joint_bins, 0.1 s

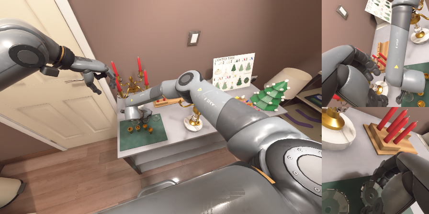R joints 83 17 -108 63 -117 73 -55, 574 -33 37, 1 -1 -100, 67 -74 1, 50, tips 17 10 124, 26 76 125, 6 77 125, -13 41 57. L joints 62 75 -38 125 98 -67 4, 509 102 410, 2 -1 -100, -48 88 -1, 39, tips 17 -19 124, 26 -75 125, 6 -75 125, -13 -40 67. Torso joints 720. Base. Head -16 50. Camera 125 -21 690, 62 -18 -77, -27 -96 0

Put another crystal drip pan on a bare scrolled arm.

133 136 130 138 133 135 132 94 128 128 128 128 128 128 128 128 128 128 128 128 128 128 128 128 128 128 128 105 128 128 128 128 128 128 128 128 128 128 128 128 128 128 128 128 128 128
